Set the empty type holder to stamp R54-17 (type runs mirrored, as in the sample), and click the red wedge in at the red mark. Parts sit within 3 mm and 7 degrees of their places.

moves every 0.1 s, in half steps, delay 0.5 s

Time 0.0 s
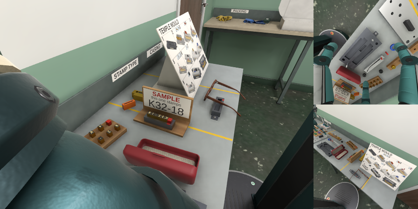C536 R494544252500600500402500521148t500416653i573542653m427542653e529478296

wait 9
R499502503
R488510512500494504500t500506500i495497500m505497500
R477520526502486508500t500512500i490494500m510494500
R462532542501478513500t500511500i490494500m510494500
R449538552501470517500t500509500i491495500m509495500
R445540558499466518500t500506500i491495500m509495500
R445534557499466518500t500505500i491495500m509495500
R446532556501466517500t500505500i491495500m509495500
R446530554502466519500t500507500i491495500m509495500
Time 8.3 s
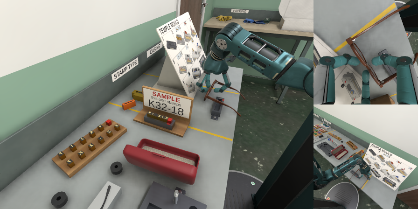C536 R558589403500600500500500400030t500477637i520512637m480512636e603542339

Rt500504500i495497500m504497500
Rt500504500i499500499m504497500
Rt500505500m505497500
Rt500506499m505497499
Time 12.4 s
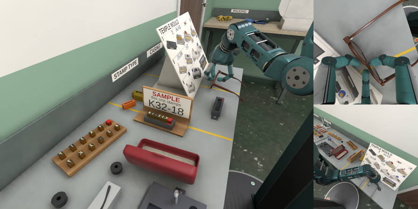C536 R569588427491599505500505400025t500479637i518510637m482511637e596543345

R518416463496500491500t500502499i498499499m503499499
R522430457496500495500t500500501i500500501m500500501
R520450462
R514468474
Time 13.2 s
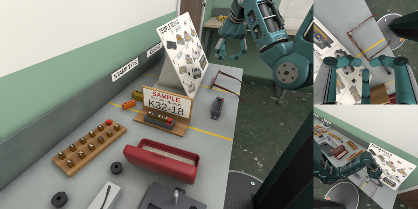C536 R574560417499600501500501400021t500481637i516509636m484509636e593543351

B500500502
B500500509
B500500519
B500500530
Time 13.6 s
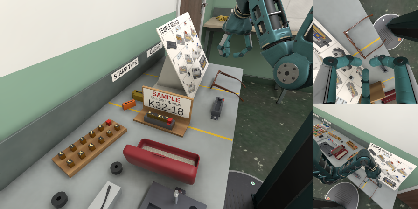C536 R574558415500600500500500400021t500481637i516509637m484509637e593543351

B500500540
B500500549
R499498498 B500500557
B500500565
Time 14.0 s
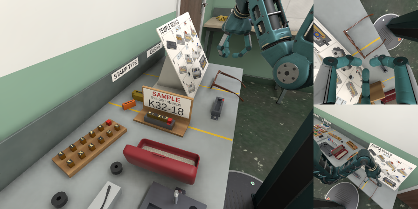C536 R573558414500600500502500400021t500481637i516509637m484509637e593543351

B500500571
B500500576
B500500580
B500500584
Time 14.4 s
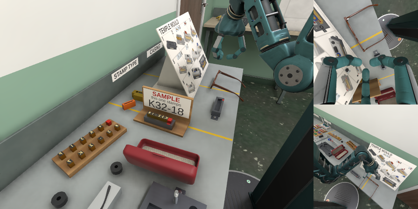C536 R564558408500600500515500401021t500481637i516509637m484509637e592543348

B500500586
R499500498 B500500586
B500500584
B500500582
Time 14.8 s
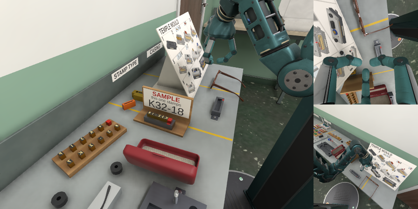C536 R551558396500600500536500407021t500481637i516509637m484509637e592543343

B500500579
B500500574
B500500568
B500500561
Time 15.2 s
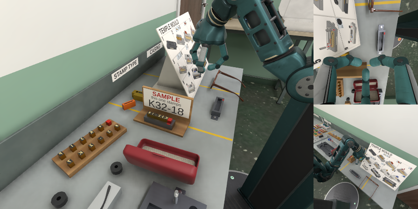C536 R540558379500600500557500418021t500481637i516509637m484509637e592543337

R499500503 B500500553
B500500544
B500500534
B500500525
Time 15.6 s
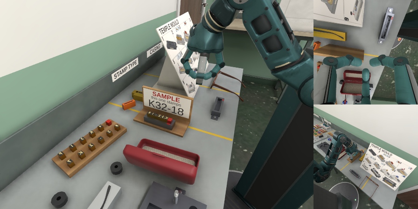C536 R534558362500600500574500432021t500481637i516509637m484509637e594543333

B500500514
R501500502 B503500505
B514500500
B530500499
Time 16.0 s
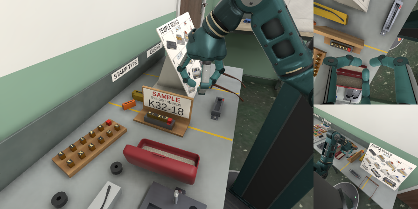C536 R532558351500600500582500443021t500481637i516509637m484509637e595543330

R496502495502500499500 B543500500
B546500500
B538500500
B522500500
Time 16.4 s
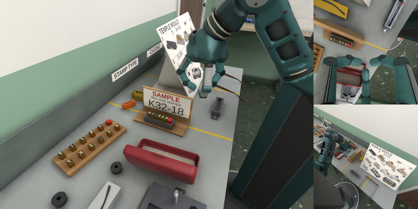C536 R531558349500600499583500445021t500481637i516509637m484509637e594543328

hold
hold
hold
hold
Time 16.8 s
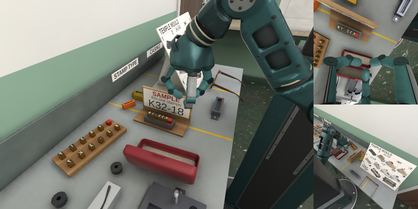C536 R517558335501600501583500445021t500481637i516509637m484509637e582543316

hold
hold
hold
hold
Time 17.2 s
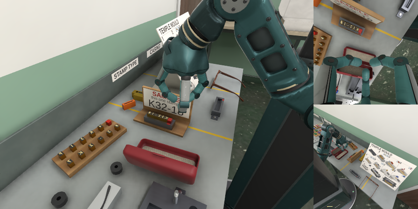C536 R518558336500600500583500445021t500481637i516509637m484509637e581543315

R486498498500508500500
R462498489500516500500
R438498480500526500500
R424496478500534500500
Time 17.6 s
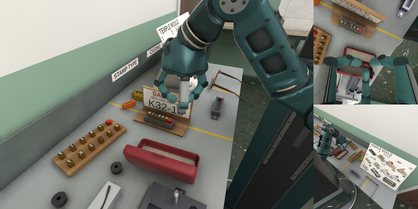C536 R517558335500600500583500445021t500481637i516509637m484509637e581543315

R417494477500538500500
R417494477500538500500
R418494476500538500500
R417494477501538502500
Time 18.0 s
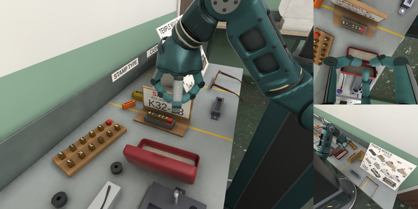C536 R511558333500600500577500437021t500481637i516509637m484509637e574542316

R417494477501538502500
R417496477500538500500
R418494476500538500500
R418494476501538502500
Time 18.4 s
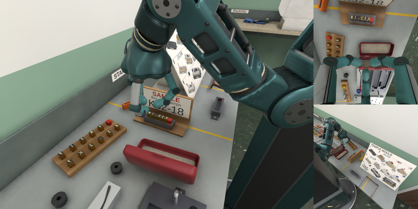C536 R494557329501600500557500418021t500481637i516509637m484509637e556538314

R417494477501538502500
R417496477498538501500
R417496477498538501500
R421496477500536500500
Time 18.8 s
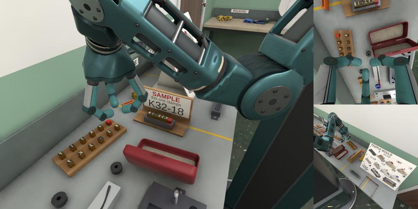C536 R476556324501600500533500406021t500481637i516509637m484509637e539530311

R434496482501530502500
R452498487501522502500
R477500493500512500500
hold
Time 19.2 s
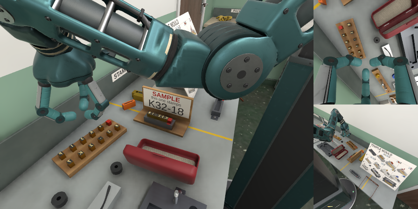C536 R459555319500600500506500400021t500481637i516509637m484509637e523516308

hold
hold
R500500500
R500502500
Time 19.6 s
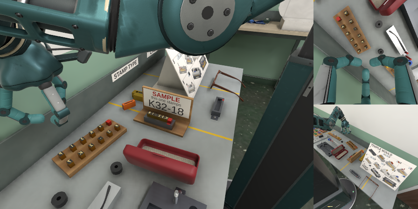C536 R449554316500600500490500400021t500481637i516509637m484509637e513503306

R500510500e502512499
R500526500e503530501
R500542500e502546499
R500552500e502550499
R500556500e502550499
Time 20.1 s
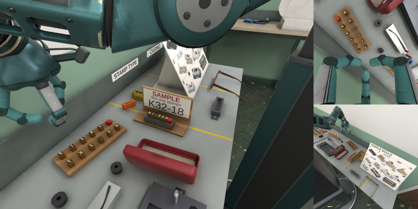C536 R448554316500600500490500401021t500481637i516509637m484509637e512501306

R500556500e502548499
R500544500e500548500
R500528500e500540500
Re502520499
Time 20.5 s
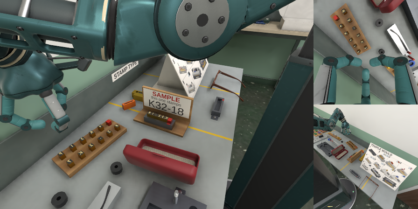C536 R448560316500600500490500401021t500481637i516509637m484509637e512508306

hold
hold
hold
hold
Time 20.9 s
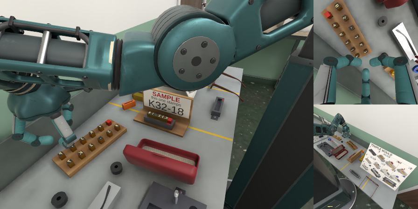C536 R449571316500600500490500401021t500481637i516509637m484509637e512518306

R499512498499500503500
R499526498
R501542497497500503500
R501550497498500505500
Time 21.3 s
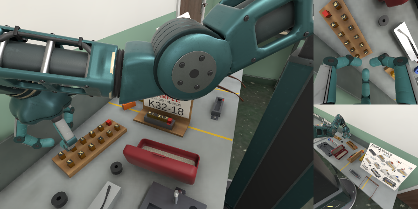C536 R448571316500600500490500401021t500481637i516509637m484509637e512518306

R500548500498500505500
R500540500
R500524500499502503500
R500514500
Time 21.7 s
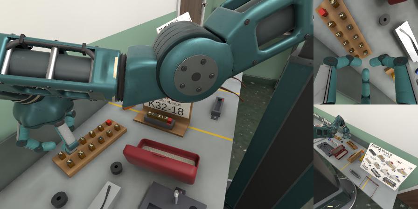C536 R448576316499600499490499401021t500481637i516509637m484509637e513520306

hold
R500502500
hold
hold
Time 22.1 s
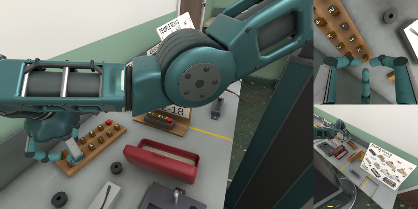C536 R448584316496600498490498401021t500481637i516509637m484509637e514522306

hold
R501510502
R501522502
R501526502
R498522501t500503500i497499500m503499500
Rt500505500i496497500m504497500
Rt500505500m505497500
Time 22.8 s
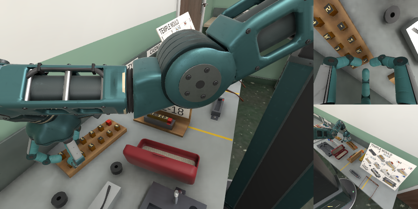C536 R448585316496600498489498401021t500481637i516509637m484509637e514522306

Rt500502498i497498498m503498498
Rt500508494i490494492m510494492
Rt500507495i491495493m509495493
Rt500505497i493496496m507496495
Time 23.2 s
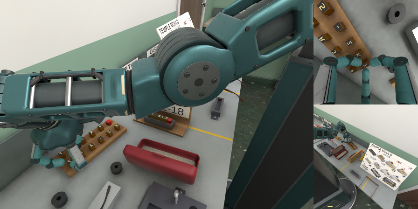C536 R448590316496600498489498401020t500481637i516509637m484509637e514521307

Rt500506497m508495495
R504500498500496500500t500506496i492495495m509495494
R507500497500494500500t500507496i491495494m509494493
R512500492500490500500t500507495i491494493m510494492
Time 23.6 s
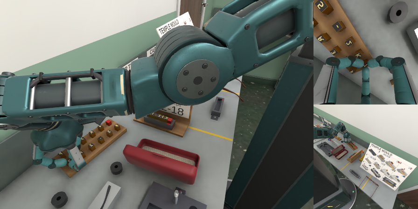C536 R448590316496600498489498401011t500486636i512507635m488507636e514521306

R515502491500488500500t500508495
R521502488500484500500i489494492m511493491
R523500487500482500500i490494493m511494492
R523500487500482500500t500507495m510494492
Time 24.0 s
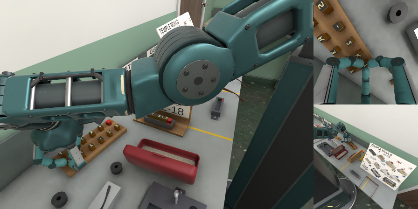C536 R448590316495600498491498400011t500486636i512507636m488507636e515523306

R519502489500484500500i491495493
R514502491500488500500t500506496m509494493
R511500495
R505500497499498498500
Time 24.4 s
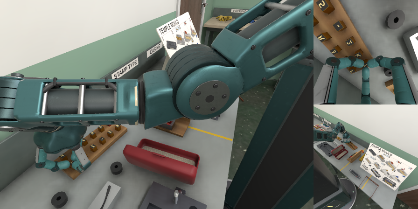C536 R452590314496600498500498400011t500486636i512507636m488507636e521530306

Ri492495494
hold
hold
R500496500
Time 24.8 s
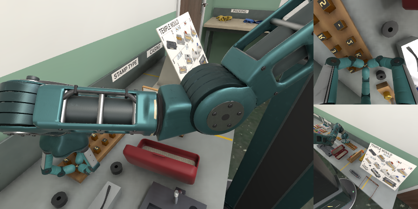C536 R455590312496600498510498400011t500486636i512507636m488507636e524534305

R500488500501500502500
R500468500500500504500
R503450501499500507500
R509426509501500511500
R517410518500500513500
